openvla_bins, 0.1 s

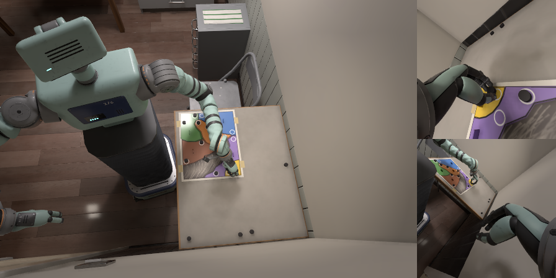R -470 239 721, -4 36 93, 100 -2 5, 15, tips 13 25 105, 18 53 105, 3 54 105. L 100 153 1133, -3 37 93, -73 -64 24, 13, tips 13 -27 104, 20 -53 105, 5 -53 105. Base. Camera 1137, 4 -36 -93

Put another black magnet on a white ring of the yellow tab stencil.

128 128 128 128 128 128 48 128 128 128 128 128 128 128 128 128 127 128 131 128 127 126 33 128 128 128 129 128 129 128 128 128 128 128 128
